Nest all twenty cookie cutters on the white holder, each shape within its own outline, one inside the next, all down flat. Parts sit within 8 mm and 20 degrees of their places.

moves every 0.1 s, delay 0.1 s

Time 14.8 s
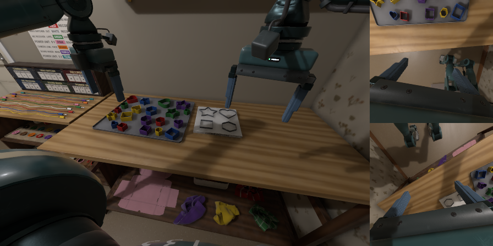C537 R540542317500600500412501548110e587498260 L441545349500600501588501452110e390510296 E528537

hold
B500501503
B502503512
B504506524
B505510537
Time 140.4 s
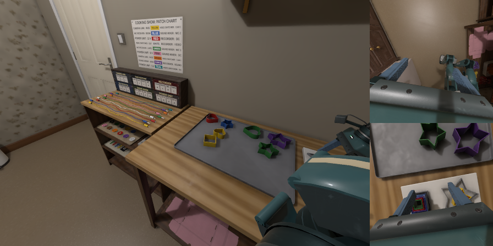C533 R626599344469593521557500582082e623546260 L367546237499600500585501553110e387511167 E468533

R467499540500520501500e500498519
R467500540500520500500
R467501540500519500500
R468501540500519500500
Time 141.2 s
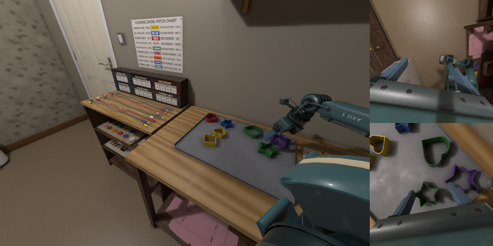C533 R597600379486593535593501536082e620542286 L367546237499600500585501553110e387511167 E468533

R468503539500520500500
R468503539500519500500
R468504539500519500500
R468504539501520500500
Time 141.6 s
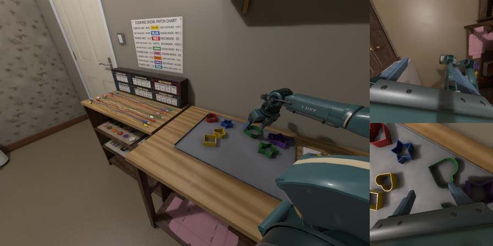C533 R583601396496593537600501508082e611543306 L367546237499600500585501553110e387511167 E468533

R468505539501520500500
R469505537500520500500e463503542
R471505534500520500500
R476504530501519499500
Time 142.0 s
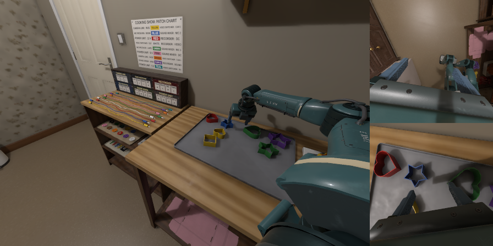C533 R570604413507593537597501478082e595545324 L367546237499600500585501553110e387511167 E468533

R482506522500515499500
R487504516500511500500
R494502508
hold
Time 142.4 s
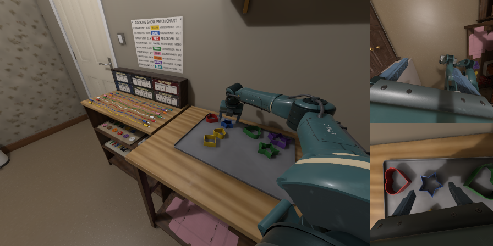C533 R564606420514593535592500462082e583546331 L367546237499600500585501553110e387511167 E468533

R500500500
hold
R500500500500500500500
R500500500
R500503501
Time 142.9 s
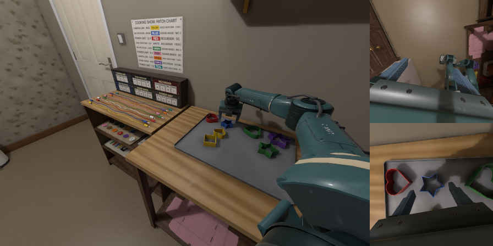C533 R564606420514593535592501462082e583546331 L367546237499600500585501553110e387511167 E468533

R501510502
R501515502499501500500
R501517501
R500515501
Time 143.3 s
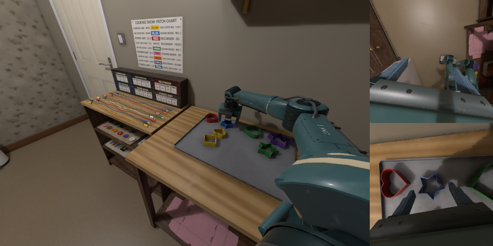C533 R564612421514593534592500461082e581548332 L367546237499600500585501553110e387511167 E468533

R500510500
hold
R500501500
R500500500500500500481
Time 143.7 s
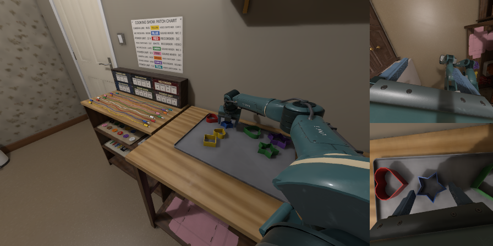C533 R564614421514593534592500461082e581549332 L367546237499600500585501553110e387511167 E468533

hold
hold
hold
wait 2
R501490500500500500490
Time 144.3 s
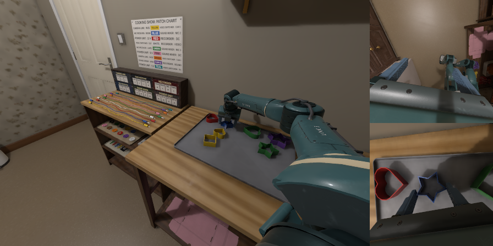C533 R564614421514593534592500461071e581549332 L367546237499600500585501553110e387511167 E468533

R502479499
R509471493
R517469485
R529475476500498500500
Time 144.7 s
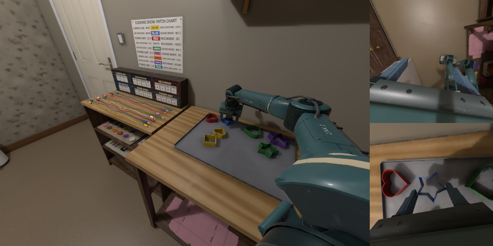C533 R567604419514593534592500461071e587545329 L367546237499600500585501553110e387511167 E468533

R536485469500496500500
R540492465500495500500
R540494465500494501500
R540496465499493501500
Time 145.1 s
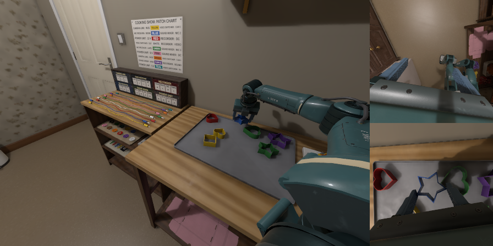C533 R582597405513592536594500466071e605543313 L367546237499600500585501553110e387511167 E468533

R541497465499493500500
R541498465500493500500
R541498465500493500500e522501457 Le500500500
R540499465500493500500e518504458
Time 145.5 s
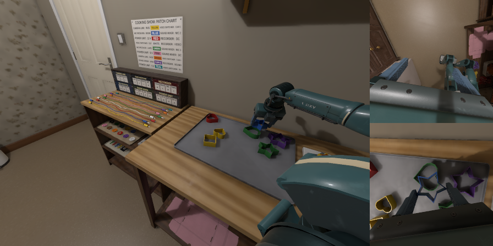C533 R600596390508593537597500477071e617543295 L367546237499600500585501553110e387511167 E468533

R540501465500493500500e515503459
R541502465500494500500e512501460
R540502465499494500500e509501462
R540503465500493500500e506503464
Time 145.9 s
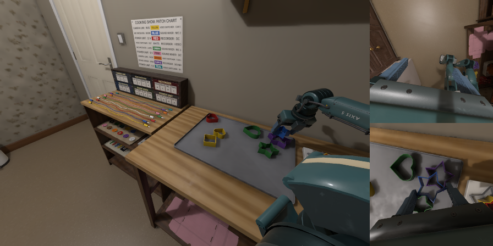C533 R620596372504593537599500488071e622543277 L367546237499600500585501553110e387511167 E468533

R541504465500493500500e504505464
R541505465500493500500e502505467
R539506466500493500500e501504473
R536506469500494500500e500505478
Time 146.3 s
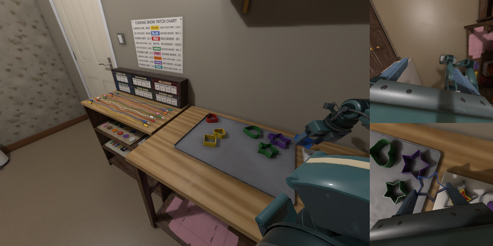C533 R635598359500593538600501497071e623546262 L367546237499600500585501553110e387511167 E468533

R531506473500494500500e499507483
R524506479500495500500
R517507485499496499500
R508504493
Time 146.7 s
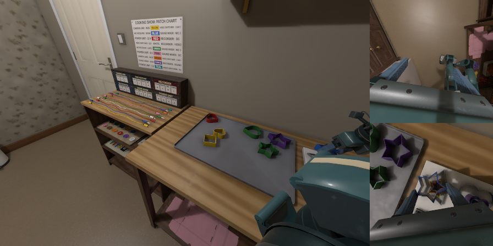C533 R647601348497593538600501506071e622548257 L367546237499600500585501553110e387511167 E468533

hold
R501500500500500500500
hold
R500500500
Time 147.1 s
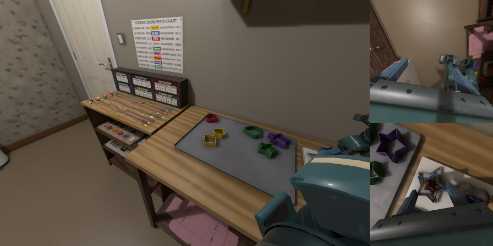C533 R649601347497593537600500507071e623548257 L367546237499600500585501553110e387511167 E468533

hold
R500499501500501500500
R501499503500502499500
R501501503
R500504501
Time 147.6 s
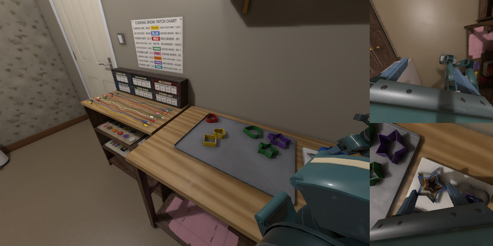C533 R649601348498593537600499506071e623548257 L367546237499600500585501553110e387511167 E468533

R500507500
R500511500
R500515500500499500500
R500518501
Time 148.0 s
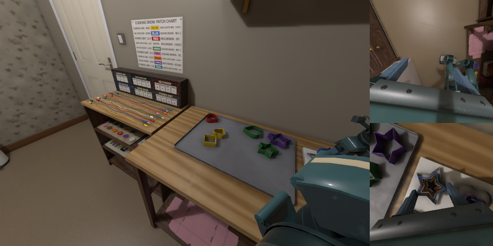C533 R649606348498593537600499506071e623549258 L367546237499600500585501553110e387511167 E468533

R500514501
R500508500
hold
hold
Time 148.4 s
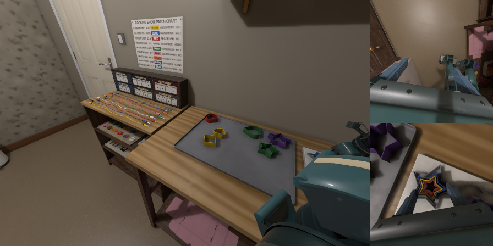C533 R649610348498593537600500506071e622550258 L367546237499600500585501553110e387511167 E468533

R500500500
hold
R500500500500500500510
R500500500500500500509
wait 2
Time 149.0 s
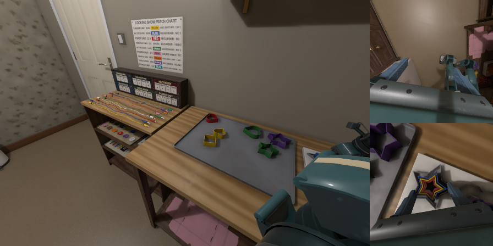C533 R649610348498593537600500506080e622550258 L367546237499600500585501553110e387511167 E468533

hold
hold
R500490500e500501499
R498480501
R485475505500501500500
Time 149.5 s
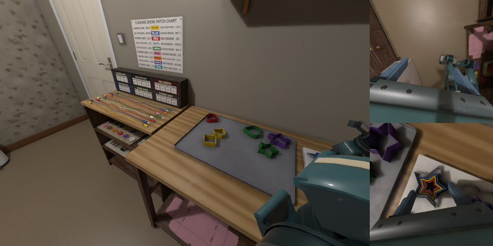C533 R649606348498593537600499506080e622549258 L367546237499600500585501553110e387511167 E468533

R470477510500503500500
R459484513499505501500
R453492515499506501517e501493507
R450499516500506500500e501497510 Le500502501
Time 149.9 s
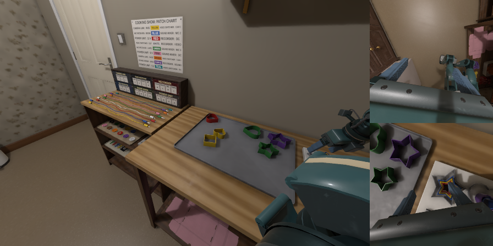C533 R630598354501593537600500498088e623543259 L367545237499600500585501553110e387510167 E468533

R449502516500507500500e500498514 Le499501500
R450505516500507501500e499496519
R451508515500507501500e501496523
R456511513500507501500e500498524
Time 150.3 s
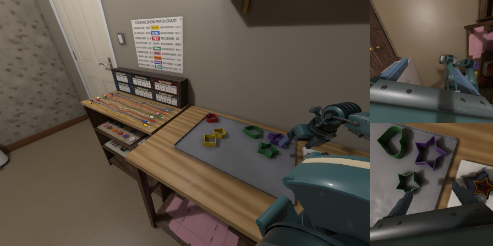C533 R608601361505593537599500488097e623543267 L367546237499600500585501553110e387511167 E468533

R462511512500506501500e499500524
R472510509500505500500e499500520
R481509506500504500500e499500515
R490505503e499501508
